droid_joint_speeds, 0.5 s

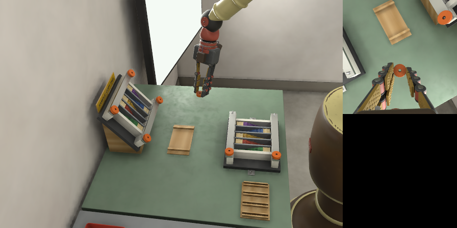R joints 17 16 35 83 24 45 -99, 635 -100 116, 14 26 -96, 90 -43 1, 27. Torso joints 181. Base. Camera 451 1081 1022, 20 -73 -65, -98 -19 -8

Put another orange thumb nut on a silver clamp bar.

[0.04, -0.46, 0.21, 0.49, -0.07, 0.04, -0.94, 0.87, 0.000, 0.000, 0.000, 0.000]
